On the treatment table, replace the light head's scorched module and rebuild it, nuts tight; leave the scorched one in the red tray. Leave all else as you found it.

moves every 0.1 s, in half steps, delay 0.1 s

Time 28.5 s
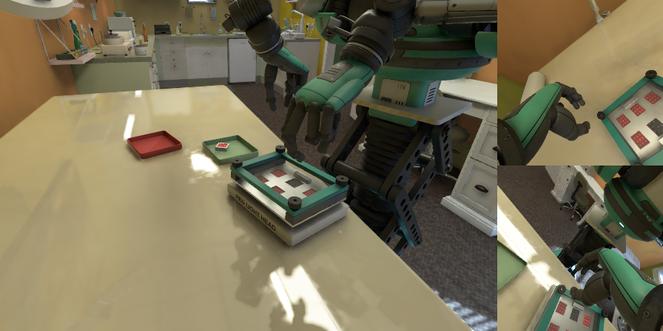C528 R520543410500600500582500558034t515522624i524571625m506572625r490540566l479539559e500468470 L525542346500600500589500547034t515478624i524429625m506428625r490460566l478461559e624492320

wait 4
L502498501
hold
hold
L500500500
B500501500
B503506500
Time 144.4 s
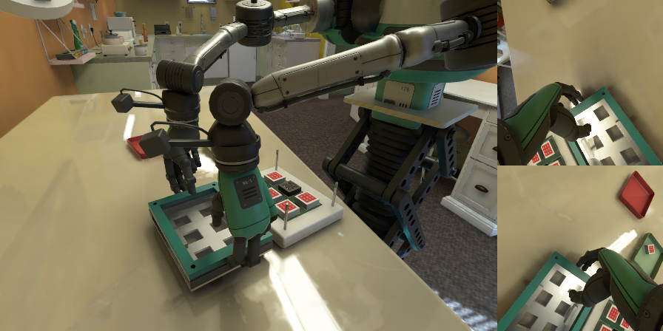C528 R468576369529586458451551571050t515517624i524582625m506582625r490540566l479539559e504500445 L492573330472586542451449571049t515482624i523417625m506417625r490460566l479461560e574499343

Rt501505499i500495499m500495499r500500498l500500498 Lt500497500
Rt500504499i500495499m500495499r500500498l500500498 L500500500t499497500m499500500
Rt500504500i500495500m500495500 Lm499500500
Rt500503500m500496500 Lt500497500m500500501
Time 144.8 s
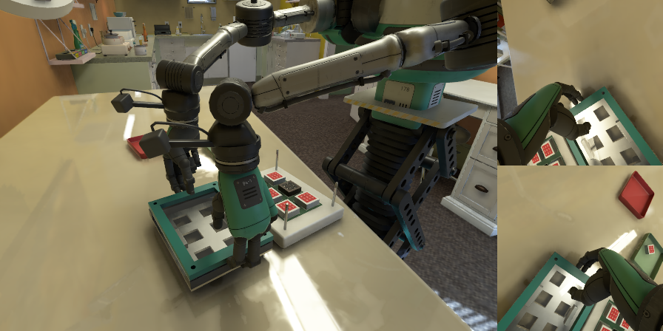C528 R468576369529586458451550571040t516523624i524578625m506577625r490540564l479539557e504500445 L492573330472586542451450571046t515478624i523416625m506417625r490460566l479461560e574499343

Ri500496500m500496500 Lt500497500m501500500
Rt499494500i500498500m500499500r500500502l500500502
Ri500498500l501499502 Lt500497500m500501500
Rl500500502 Lm500501500
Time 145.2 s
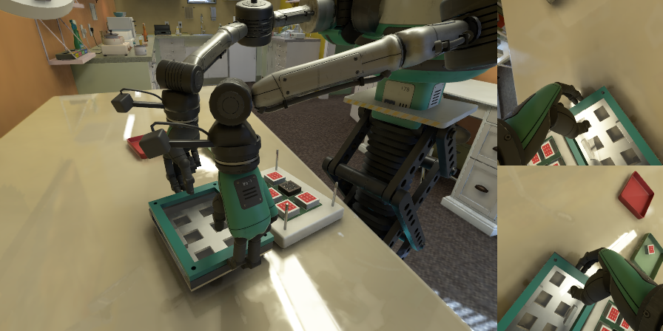C528 R468576369529586458451550571038t515523624i524576625m506575625r490540564l478539558e504500445 L492573330472586542451450571044t515475624i523416625m507415625r490460566l479461560e574499343

Rr500500502l500500501 Lt500497500
Ri500497500m500498500l500500501
Lt500498500
Lt500498500
Ri499496499 Lt500498500
Lt500498500i500501500
Rm500498500 Lt500498500
Ri500497500 Lm500501500
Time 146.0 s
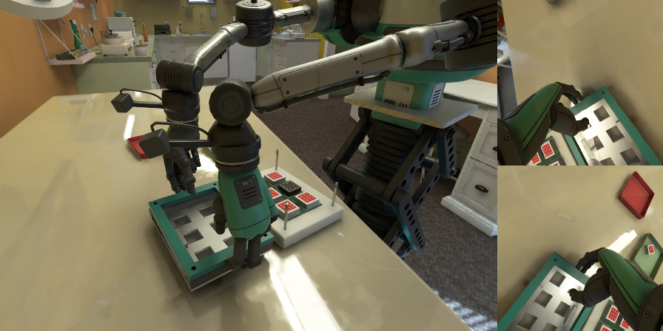C528 R468576369529586459451550571041t515519624i523575625m506575625r490540566l479539560e504500445 L492573330472586542451450571038t515469624i523415625m507415625r490460566l479461560e574499343

Ri500497500 Lt500498500
Lm500501500
hold
Lt499498500
hold
Ri500496500 Lt500498500m500501500
Lt500498500
Lt500498500
Lt500498500i500501500m500501500
Lt500498500
Lt500498500
Lt500498500m500501500
Lt500498500
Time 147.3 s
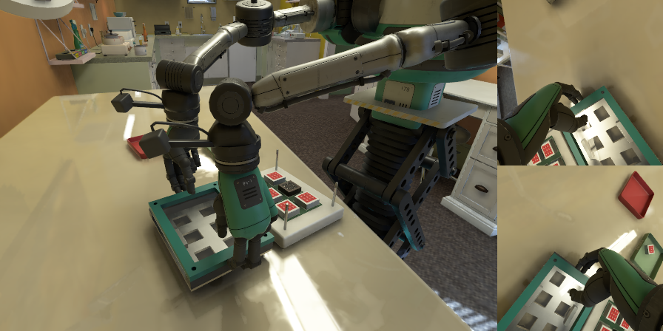C528 R468576369528586458451550571041t515519624i524575626m506575625r490540566l479539560e504500445 L492573330472586542451450571032t515462624i524415625m507414625r490460566l479461560e574499343

Ri499497499m499499499 Lt500498500
Lt500498500m500501500
Lt500498500
Lt500498500
Lt500497500
Ri500498500m501500501 Lt500500499i500502500
Lt500496498i500505501m500504500r500500499l500500499
Lt500496498r500500498l500500498
Lt500495498i500506500m500505499r500500497l500500497
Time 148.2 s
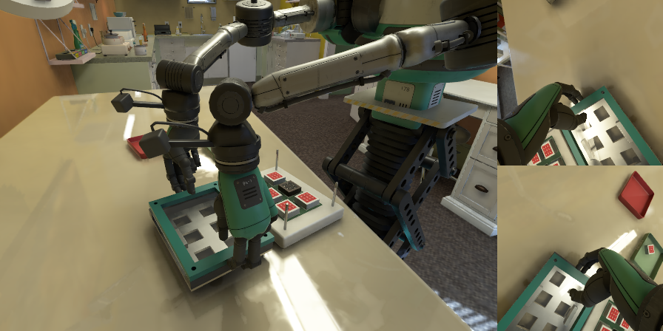C528 R468576369529586458451550571041t515519624i523575625m506575626r490540566l479539560e504500445 L492573330472586542451450571028t516458624i524415625m507415625r490460566l479461560e574499343

Lt500497499
Ri500497499 L500500503
Ri500496499m500499499 Lr500499499
hold
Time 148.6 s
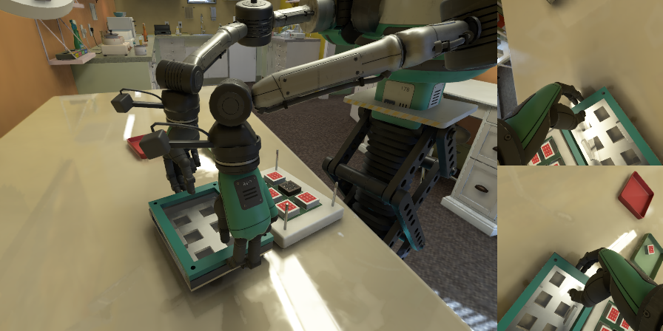C528 R468576370528586459451550571042t515519624i523576625m506576626r490540566l479539560e504500445 L492573330472586542451450571021t516453622i524418625m507417625r490460563l478461557e574499343

Ri500496500
Rm500498500
R503500500
R500498503 L500498500
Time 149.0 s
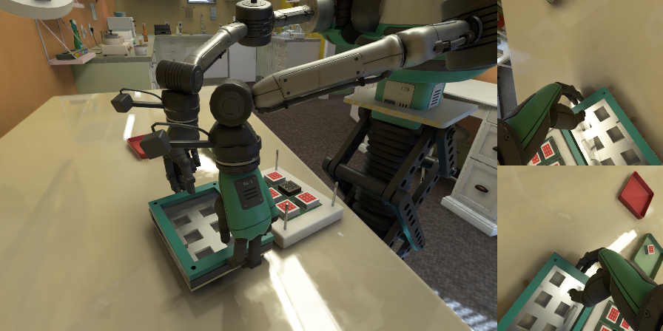C528 R468576370528586459451550571042t515519624i524576625m506576625r490540566l479539560e504500445 L492573330472586542451450571020t516453622i524418625m507417625r490459562l478461557e575498343

R498494503 L501498498
R497488505i500496500 L503496495
R498482513 L506492495m500501500
R501474523503500502500m500501500e487474522 L507486493
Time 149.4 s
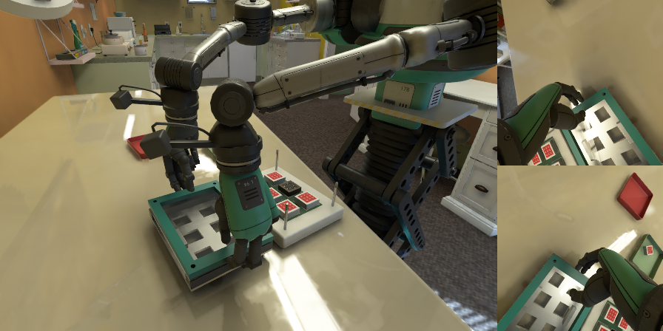C528 R468575370529586458451551571039t515519624i524572625m506574625r490540566l479539560e504500446 L492573329472586542451449571018t516453622i524420625m507419624r490459562l478461557e575498343

R507464532507500505500i500502500 L510480492498500499500t500499500i500501500m500501500
R515456538509496509500i500503500 L516474494497500498500t500497499i500502500m500502500r500500499l501499499
R529458542508486513500i500503500 L525468496495500497500t499505503i500505501m500504501r500501504l501500503
R545464541509474519500i500502500 L534460497493500495500t499505503m500504501
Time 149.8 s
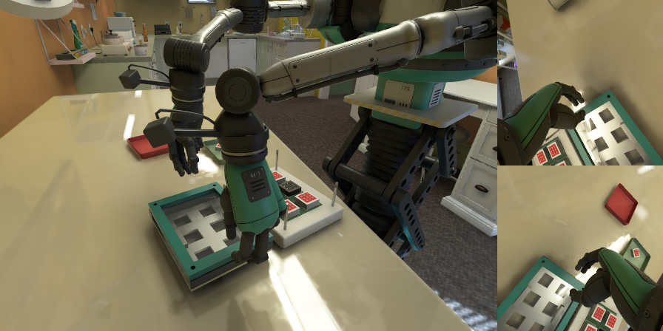C528 R470567377525589463447545572040t515519624i524574625m506575625r490540566l479539560e500493453 L495568328472587541451451572015t516452622i524422625m507420624r490459562l479460556e577495340

R562472536510462524500 L544458499493496493500i500505500m500504501l500501503
R578482528509446529500 L554464503494492491500i500507499m500505500
R589492519508432530500 L560472508498486489500i500507500m500505500
R597502507505420531500 L566480514504478488500i500505500m500505500
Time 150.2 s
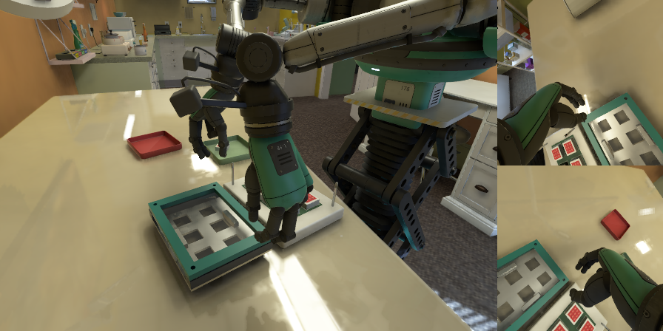C528 R483562385517595475419528551041t515519624i524575625m506575625r490540566l479539560e497485464 L505561328476590535445457572014t515457625i524430625m507426625r490460566l479461560e584488332

R603508503507414529500 L568488518509468487500i500505500m500505500
R605508503509410526500 L570496522513462485500i500506500m500505500
R600508500512414521500 L572502523516458484500m500505500
R592514498513422516500 L570504525519454484500i500505500m500505500
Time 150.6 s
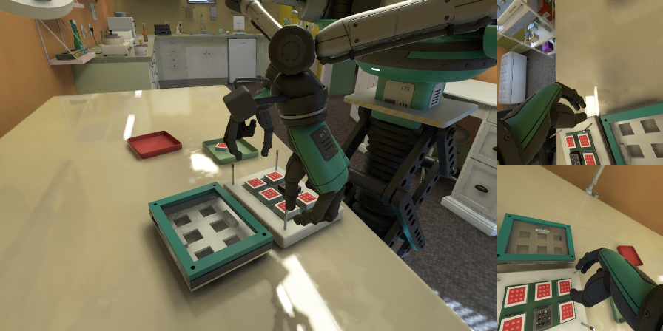C528 R505563386507599489401507492041t515519624i524575625m506575625r490540566l479539560e497481467 L520559333476590536426459553008t515457625i524436626m506432625r490460566l479461560e593485326

R577520495511436512500e507490473 L572506526521452483500i500506500m500505500
R562526495509450509500e508494471 L572506526521452483500i500506500m500505500e549506476
R547530492507464505500 L570508525521456483500i500506500m500505500e549506478
R531528487503478502500 L562500524520460485500i500506500m500505500
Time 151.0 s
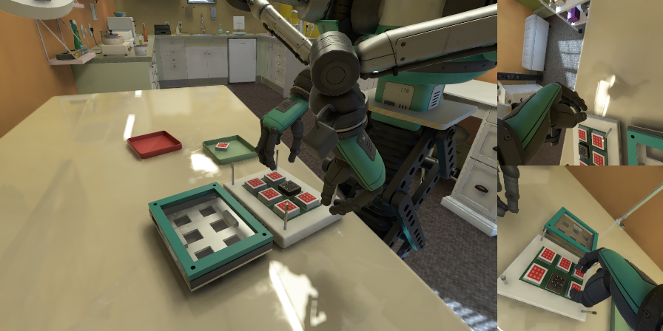C528 R520567385501600499414500450041t515519624i524575625m506575625r490540566l479539560e499479461 L535560338473588540409463518001t515457625i524443626m506438625r490460566l479461560e603487320

R520538492502490501500 L557510523519464484500i500506500m500506500
R510528490 L545502517515470489500m500506500
R504520491 L532504513511480491500m500506500
R502512494 L520502507507488493500t501497499i499503499m500502499
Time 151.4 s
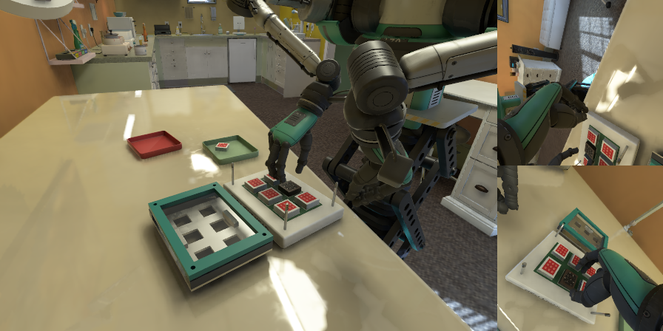C528 R524574382500600500418500443041t515519624i524575625m506575625r490540566l479539560e500482456 L546561342470585543405471491000t515458625i524448626m506445626r490460566l479461560e613489317

R501506498 L509500504505492496500t501489496i498506498m499504498r500500498l500499499
Lt502482493i498508496m499506496r500500497l500500497
L502498501500500500500t502485494l501500497
R500500500 Lt501494498i499503498m500502499r500500497l501499497
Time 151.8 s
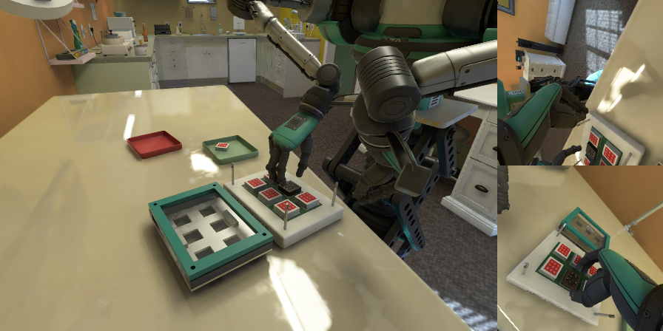C528 R524576382500600500417500444041t515519624i524575625m506575625r490540566l479539560e500484455 L548561343470585544405474486000t514455624i524450625m506447625r490460564l479461558e616489316

L500500500t501497499i499502499m500501500r500500497l501499497
Lr500500497
Lt501497499r500499498l500499498
Li499503499m500501499
Ll499500500
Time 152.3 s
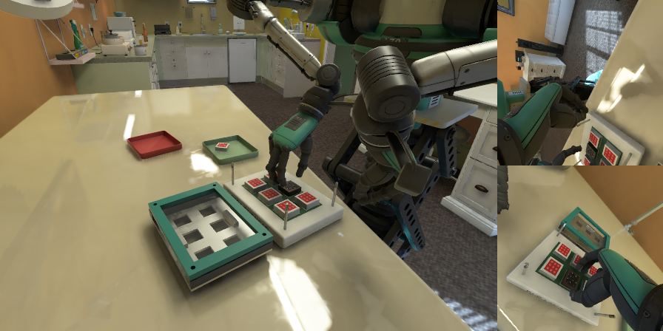C528 R524576382500600500417500444041t515519624i524575625m506575625r490540566l479539560e500484455 L548561343470585544404474486000t514456624i524449625m506447625r491459560l479459554e616489316

L497500505l500500501
R500500500 L491500513
R500504497 L481500531
R500508497 L467500550
R500510497 L454502566
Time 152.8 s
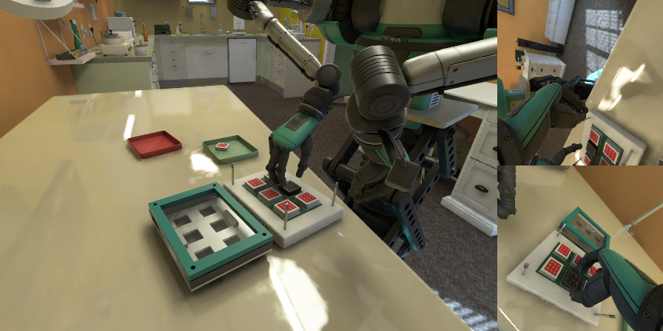C528 R524576381500600500417500444041t515519624i524575625m506575625r490540566l479539560e500484454 L546561346470585544404474486000t514456624i524449625m506446625r491459560l479459555e613490317

R500510497 L447504573e437502524
R500510497 L452514569e437504527
R500508497 L463530557
R501508498 L477542540
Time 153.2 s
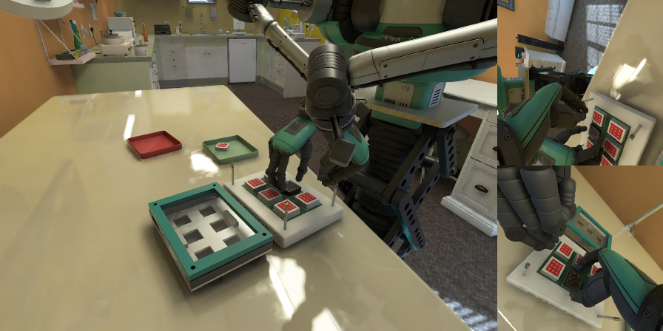C528 R524578381500600500417500444041t515519624i524575625m506575625r490540566l479539560e500485453 L535563361471585544404474487000t514456624i524449625m506446625r491459560l479459555e601490321

R501506498 L486548524
R500506500 L494546513
R500506500 L495538507
R500506500 L498526503
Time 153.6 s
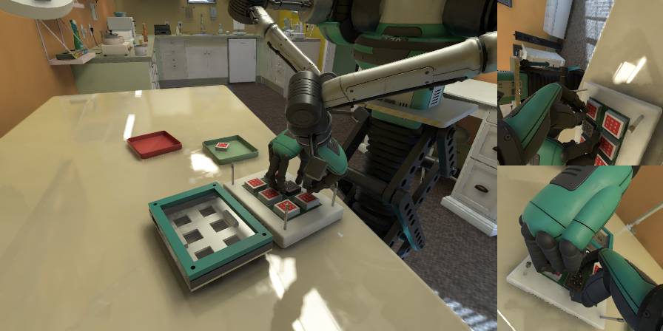C528 R524580381500600500417500444041t515519624i524575625m506574625r490540566l479539560e500487453 L531573367471585544404474486000t514456624i524449625m506446625r491459560l479459555e595496325

R500508500 L499518502
Rm500502501 L500514500t501497499i500501500
R497506500m500503501 L500516500
R497506500 Lt501496498
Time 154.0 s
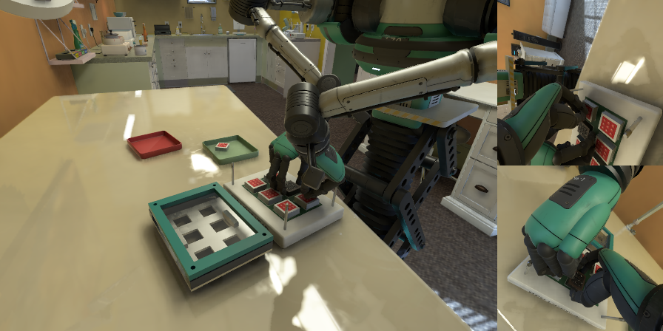C528 R524581381499600500417499444040t515519624i524575625m506573625r490540566l479539560e501487452 L531576368470585544404474486000t514457624i523451625m506447625r491459560l479459555e594497326

hold
Rm500504501
hold
Rm500504502 Lt501496499i501497501
Rt500504501i500495500m500502501
Rm500501501
Rt500504500i500495500m500501500 Lt501496498i502497501
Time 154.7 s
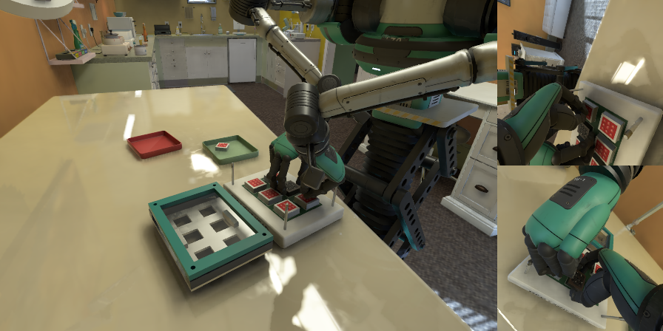C528 R524581381499600499417499444039t515520624i524574625m506574625r490540566l479539560e501487452 L531576368471585544404474486000t513458624i523453624m506448624r491459560l479459555e593498326

Rt500505500i500501500
Rt501511498i499494499m500496499
Rt503530490i498484496m499487496r500500497l500501498
Rt505545479i497474492m499478492l501500497
Rt506548474i497472490m499476490l501500497 Li502496502
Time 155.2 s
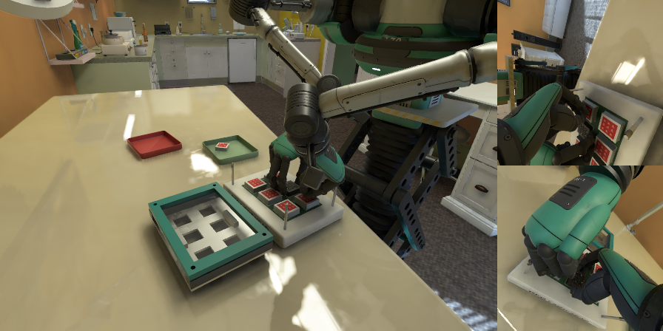C528 R524581381499600499417499444032t515525624i524572626m506572624r490540565l479539559e501487452 L531576368471585544404474487000t513459623i523454624m506448624r491459560l479459555e593498326

Rt506548474i497471489m499476490r500500497l501501497
R497504498l501500498 Lt500496499
Rr499500497l500500498
Ri495472490m499476490r499500497l500500498 Li502495501
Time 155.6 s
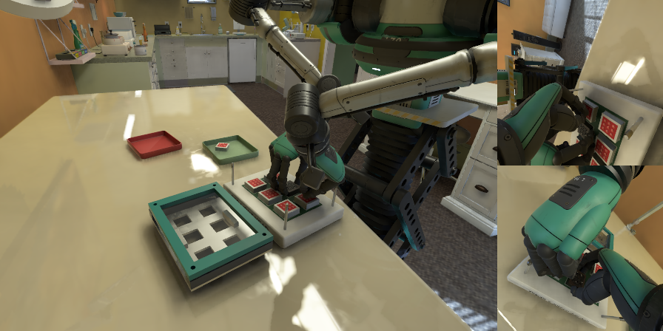C528 R524581381499600500417499444031t514525624i525571625m506571624r491540561l479540555e501487452 L531576368471585544404474487000t513459624i523454624m506448624r491459560l479459555e594498326

hold
R497502498r500501497l500501498
R496500499 L498512496i502495502
R496496499
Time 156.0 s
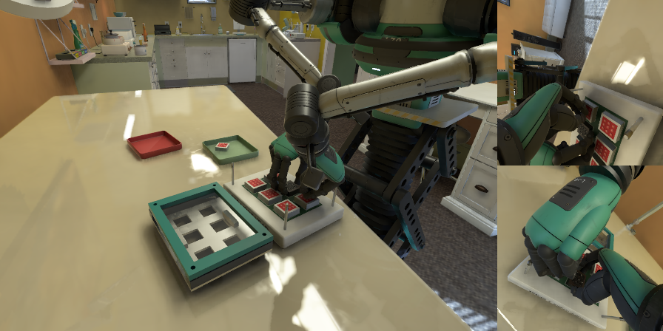C528 R524581381499600500417499444031t514525624i524571625m507571624r490541558l479540553e501487452 L531576368471585544404474486000t513458624i524454623m506448624r491459560l479459555e594498326

R497490498t507548474r500501499l500501499
R497486498
R496482499 Lt500497499
R498478499r500501499l500501499
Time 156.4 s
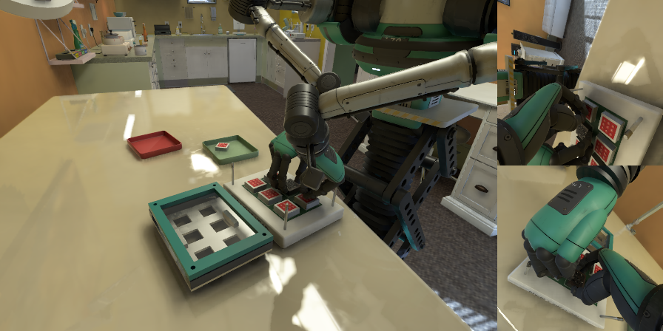C528 R524579381500600500417500444031t514525624i524571625m507571624r490542557l478541552e500487453 L531576368471585544404474486000t513458624i524454623m506448624r491459560l479459555e594498326

R500476500
R500478500
R498480499
R497486498
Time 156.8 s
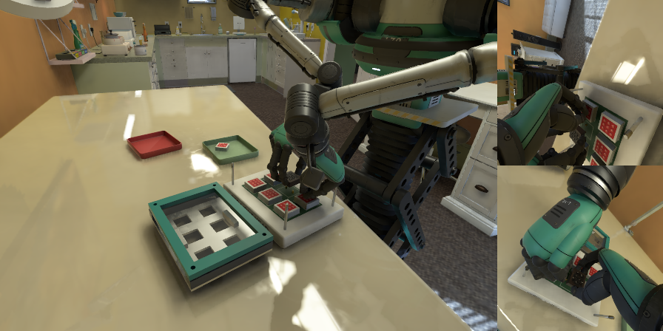C528 R524574381500600500417499444031t514526624i524571625m507571624r490542556l478542551e500483454 L531576368471585544404474486000t513458624i524454623m506448624r491459560l479459555e594498326

R497492498
R498496499
hold
hold
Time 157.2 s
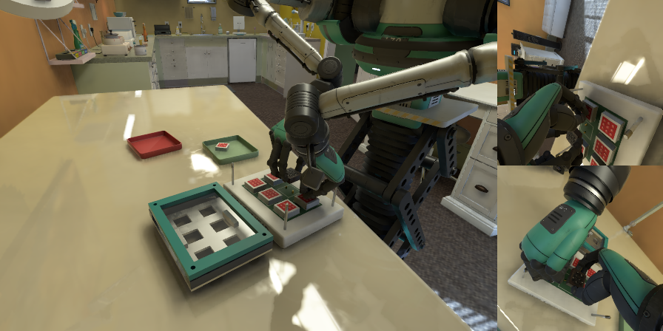C528 R524572381500600500417500444031t514526624i524571625m507571624r490542556l478542551e500482455 L531576368471585544404474486000t513458624i524454623m506448624r491459560l479459555e594498326

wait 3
R497502498
hold
R497502498
hold
hold
Rt507546477i497474491m498477491r499501500 L498510496t500498499i502494502
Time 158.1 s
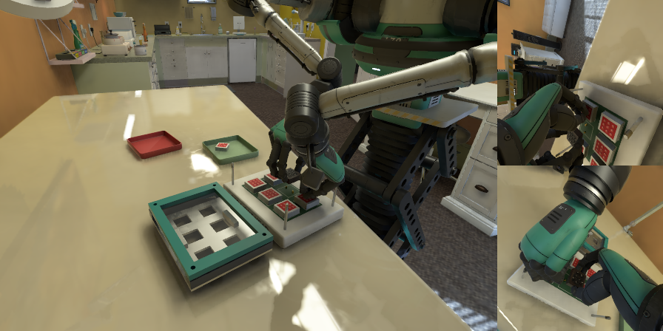C528 R524573381500600500417500444031t514526624i524571625m507571624r490542556l478542551e500482455 L531576368471585544404474486000t513458624i524454623m506448624r491459560l479459555e594498326

Rt506539483i498478493m499481493 L498506496t500505500i504488503m501494501r499500502l500501501
R496492499t505534487i498480495m499484495 L498500496t500519501i504475504m501482502r500500504l500500502
R493480503t505530489i498482495m500485495 L500494497t500528500i503472503m500476501r500501504l500500502
R481470513500502500500t504528491i498483496m499486496 L504488498t501524500i502471502m500477500r500501504l500500502
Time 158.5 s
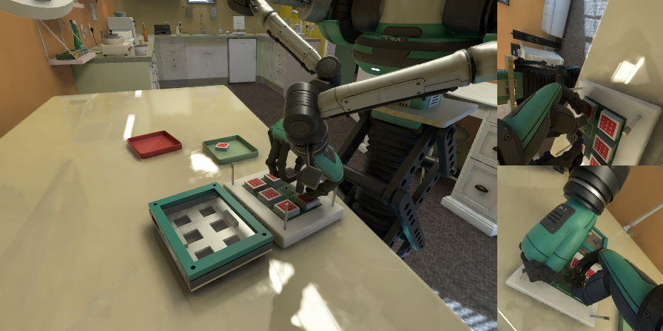C528 R523571381500600500417500444032t515525624i524572626m506572625r489543556l478542551e500482455 L530576368470585544405473486011t513469624i525447624m506438625r490459563l478460556e593497326

R468468524500506500500t503526492i498484496m500487496 L510484497t501513500i501470501m500482499r500500502
R450472536500506500500t502525492m500489496 L508480496t501504500i499475499m500488499r500500502l500500502
R435482547503508500500t502525492i499486496m500490497 L505476493i497484498m500495499l500500501
R424492557501510498500t502524493 L507472490t501499500m500502500
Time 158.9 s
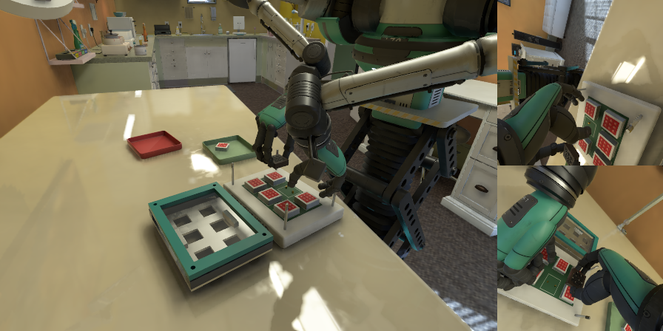C528 R514565387500600500415500447032t516524624i524571626m506571625r489543556l478542551e498478464 L531572367470585544405474486055t513487624i526416625m506416625r490460566l478460558e594496325

R422496560500510500500 L513468485i497496499m500505501l501501501
R422498560500510500500t501523493i498487497 L520464478i498499500m501506501
R423498558500510500500m499491497e502516587 L522462469500502500500i498501501
R421498557499512502500e507532588 L516468463498506503500t501499500i500507501
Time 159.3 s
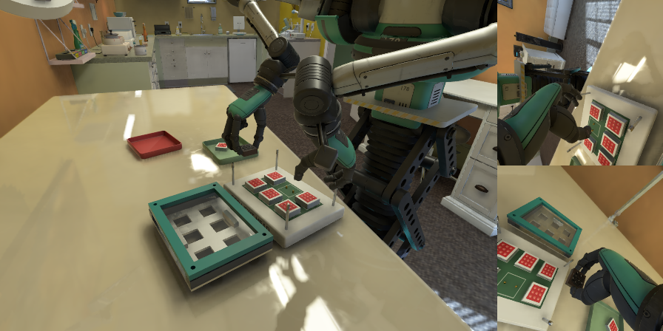C528 R497565400500600500412501453032t515524624i524571625m506571625r489543556l478542551e497477482 L534565363471585544404474487054t514486624i522412624m506421625r490460566l479461559e598493323

R418500557499512502500e512536584 L506476460498510506500i502508501m500499500e519482491
R417500559500510500500 L497484456497516508500i502507501m500499500
R417500559502510501500e519518564 L490490452496520512500
R420500559502512501500e519520557 L490500449495522514500i500502500
